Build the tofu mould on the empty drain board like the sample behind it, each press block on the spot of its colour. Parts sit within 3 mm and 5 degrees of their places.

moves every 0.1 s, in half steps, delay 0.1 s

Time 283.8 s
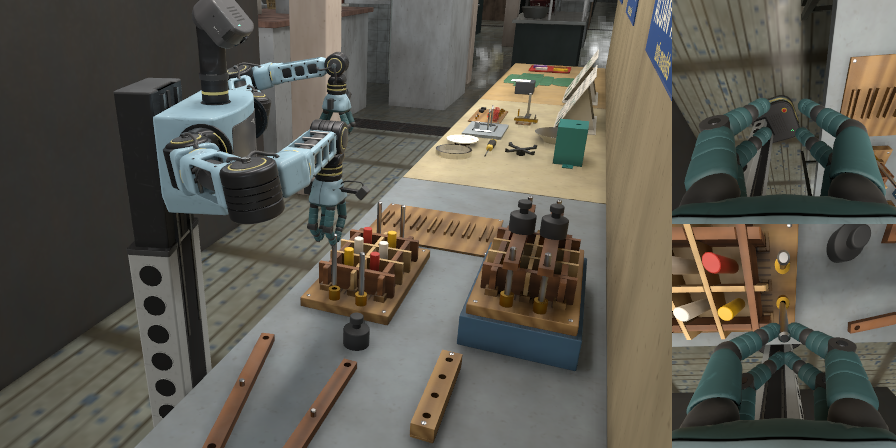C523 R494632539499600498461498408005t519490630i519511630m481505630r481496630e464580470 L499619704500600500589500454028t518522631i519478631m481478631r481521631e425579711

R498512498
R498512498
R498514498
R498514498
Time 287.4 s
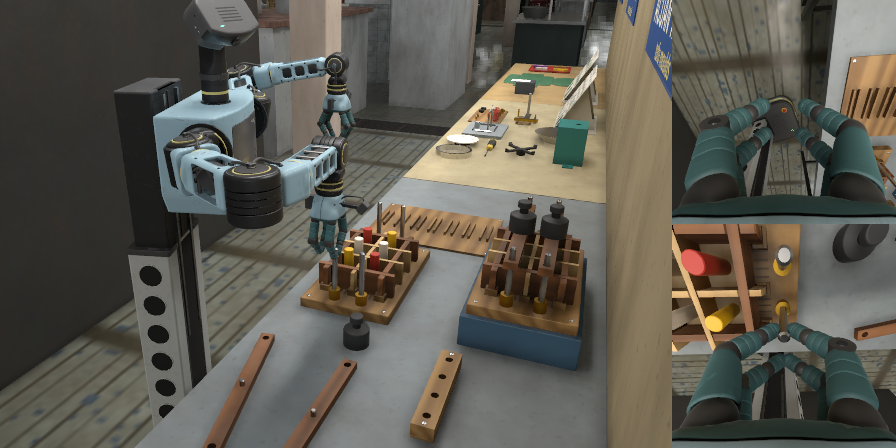C523 R495640539499600497461497408005t519490630i519511630m481506626r481496626e465583470 L499619704500600500589500454028t518522631i519478631m481478631r481521631e425579711

Rt500499500i500502500m500509501r500491501
Rt500497500i500504500m500511502r500489502
Rt500494500i500507500m500511503r500488503
Rt500482500i500517500m500518504r500481504
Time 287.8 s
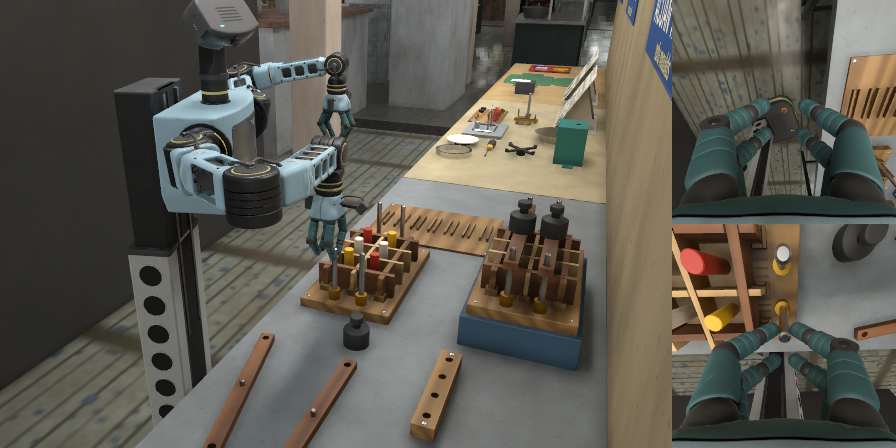C523 R494640539499600497461497408011t519487630i519514631m481514627r481487627e465583470 L499619704500600500589500454028t518522631i519478631m481478631r481521631e424579711

Rt500485500i500515500r500484503
Rt500490500i500510500m500511502r500488502
Rr500494501
Rm500502501
